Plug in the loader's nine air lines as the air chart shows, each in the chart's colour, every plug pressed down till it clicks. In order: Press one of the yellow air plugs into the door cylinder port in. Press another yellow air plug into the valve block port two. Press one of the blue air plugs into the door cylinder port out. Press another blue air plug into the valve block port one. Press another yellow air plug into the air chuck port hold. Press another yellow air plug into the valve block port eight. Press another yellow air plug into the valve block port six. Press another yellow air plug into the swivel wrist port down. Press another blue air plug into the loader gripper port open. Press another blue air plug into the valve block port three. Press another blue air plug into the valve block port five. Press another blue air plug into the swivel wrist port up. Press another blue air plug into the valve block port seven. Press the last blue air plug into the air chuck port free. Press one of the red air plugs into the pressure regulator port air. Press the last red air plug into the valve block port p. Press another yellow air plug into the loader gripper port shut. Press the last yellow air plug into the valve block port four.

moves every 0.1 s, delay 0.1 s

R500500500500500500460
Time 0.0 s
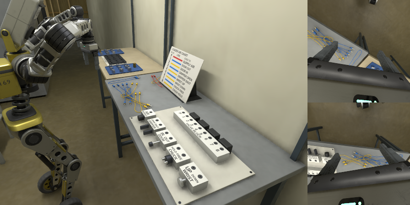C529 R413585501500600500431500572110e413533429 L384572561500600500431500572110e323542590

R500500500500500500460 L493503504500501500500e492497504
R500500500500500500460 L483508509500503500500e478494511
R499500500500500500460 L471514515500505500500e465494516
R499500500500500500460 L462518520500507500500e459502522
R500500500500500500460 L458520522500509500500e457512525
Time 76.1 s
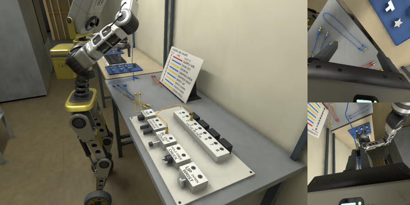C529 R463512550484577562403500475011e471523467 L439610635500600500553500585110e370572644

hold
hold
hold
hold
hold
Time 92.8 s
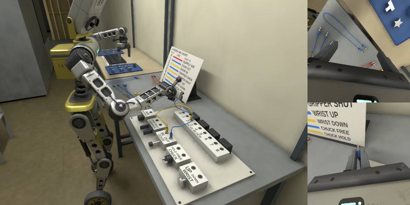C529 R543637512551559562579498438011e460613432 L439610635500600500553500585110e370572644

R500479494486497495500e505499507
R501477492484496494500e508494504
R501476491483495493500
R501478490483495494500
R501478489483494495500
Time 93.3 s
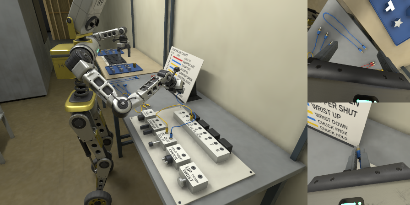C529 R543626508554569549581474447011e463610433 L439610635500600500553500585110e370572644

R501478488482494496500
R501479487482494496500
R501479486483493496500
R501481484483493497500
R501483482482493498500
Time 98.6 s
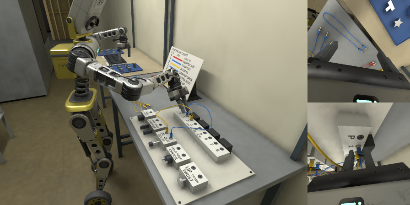C529 R544635465539581456574500567026e476588434 L439610635500600500553500585110e370572644

R491473507492487506500
R493477506492486507500
R493479505492485507503
R494478505491485507500
R494478504491486507496
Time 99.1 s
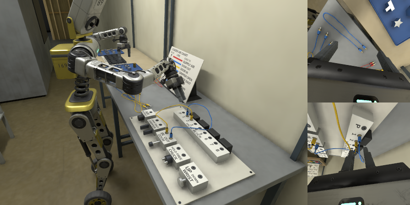C529 R540620469541579455555518582028e478580434 L439610635500600500553500585110e370572644

R494479505491486507500
R494479504491486507500
R493478505491486507500e502478500
R493478505491486507500e503470501
R492479506491486508500e501469502
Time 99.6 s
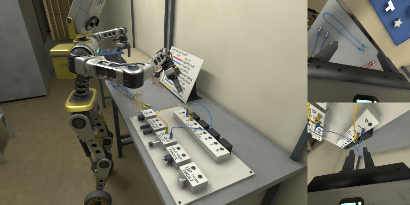C529 R536608472543577453527538588024e479571434 L439610635500600500553500585110e370572644

R490481507491486508500e500469503
R489482508491487507500e499469504
R487483508491487507500e498470506
R486485510490486508500e497470507
R484488511490486508500e497471510
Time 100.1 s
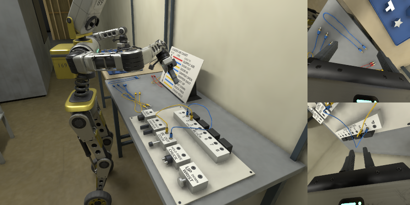C529 R530597476545575451498555583024e479554435 L439610635500600500553500585110e370572644

R483490512491487508500e496471511
R482493512491487508500e495471513
R482495512490487508500e494472515
R481498513490487508500e494474517
R481500514491487508500e496481516
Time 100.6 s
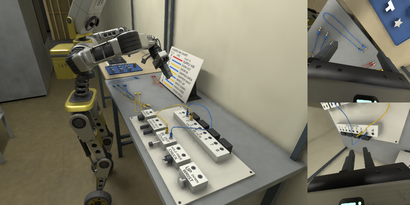C529 R521593482547572450469567567024e476538442 L439610635500600500553500585110e370572644

R481502513490487508500e499490514
R481504513490487508500e501495514
R481505513490488508500e498489518
R481506512490488509500e497487520
R482507512490487509500
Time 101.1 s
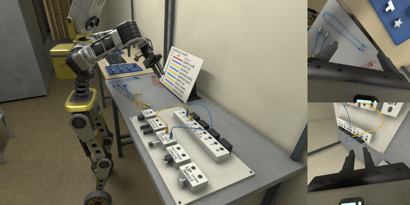C529 R510594490549570448444571543024e475531451 L439610635500600500553500585110e370572644

R483509512490487508500
R483511512490488508500
R484512512490488509500
R485513511489488509500e501501521
R485514510489488508500e496494525
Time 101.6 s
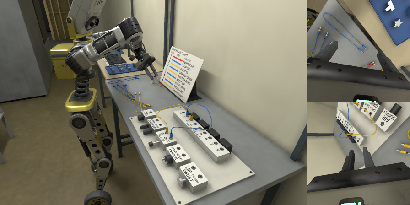C529 R501599496551568447426566513024e476530461 L439610635500600500553500585110e370572644

R486516509490488508500e497497524
R487517508490488509500
R489519507490488509500
R490520507489488509500
R491521507489488509500
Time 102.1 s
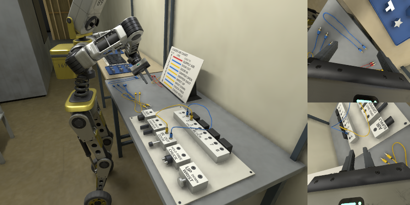C529 R493609501553565445416551480024e476533475 L439610635500600500553500585110e370572644

R492521506489488508500
R493521505489489508500
R493521504489489509500
R493522504490489509500
R493522505490489509500
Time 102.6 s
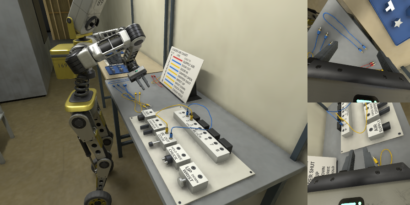C529 R489620504554562443417532455024e477540483 L439610635500600500553500585110e370572644

R494522505489489509500
R495522504489489509500
R495520503490490508500
R496519502492492507500
R498518501495495504500
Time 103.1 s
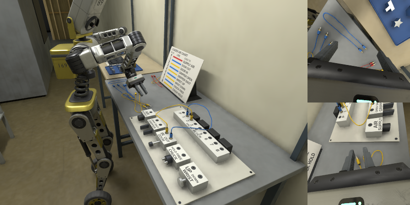C529 R486632506556559442425507434024e478549491 L439610635500600500553500585110e370572644

R500517501497497502500
R500510500
R500503500
hold
hold
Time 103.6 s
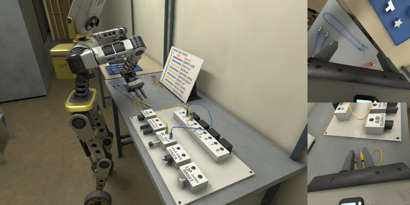C529 R485638507557558442428500430024e478554494 L439610635500600500553500585110e370572644

R500500500501500500495
hold
R500500500500500500500
hold
R500502499
R501514496500498500500e504514496
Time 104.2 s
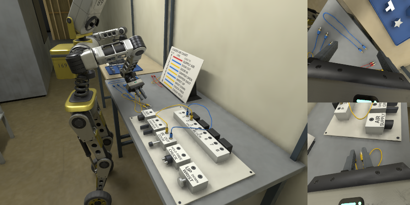C529 R485639507557559442428500430019e478554494 L439610635500600500553500585110e370572644

R503525493500497500500e507527492
R502524494500498500500e505526494
R501516497
R500512500
R500511501e502512499
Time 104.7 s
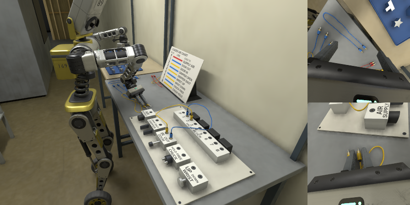C529 R486649504558559444430500428019e480565492 L439610635500600500553500585110e370573644

R500507500e501511497
hold
hold
hold
R500503500
R500505500500500500481
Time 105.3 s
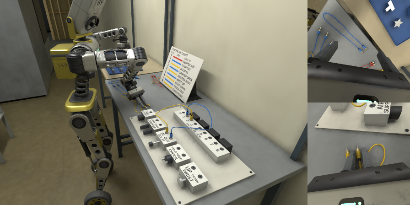C529 R486651504558559444430500428019e480568491 L439610635500600500553500585110e370572644

hold
R500502500
hold
R500501500
R500494500
